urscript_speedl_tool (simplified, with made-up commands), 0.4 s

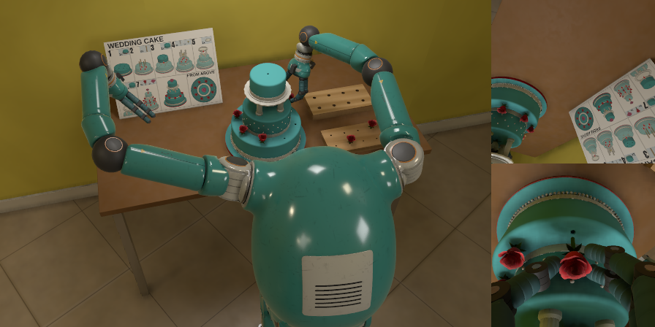R 161 1225 1383, -23 94 -25, 71 -1 -70, 22, tips 0 -20 145, 12 19 147, -12 19 146. L -378 1079 1171, 21 94 27, -79 0 62, 126, tips 0 102 126, 12 -101 129, -12 -102 128. Base. Camera 2104, 0 76 65, 100 0 0

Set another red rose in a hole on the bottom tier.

right: speedl(in_tool([-0.001, 0.000, 0.004, -0.01, -0.01, 0.01]), a=5)
right: rq_move(240)
right: set_thumb([0.000, 0.000, 0.000])
right: set_index([0.000, 0.000, 0.000])
right: set_middle([0.000, 0.000, 0.000])
left: speedl(in_tool([0.000, 0.000, 0.000, 0.00, 0.00, 0.00]), a=5)
left: rq_move(0)
left: set_thumb([0.000, 0.000, 0.000])
left: set_index([0.000, 0.000, 0.000])
left: set_middle([0.000, 0.000, 0.000])
set_base([0.000, 0.000, 0.000])
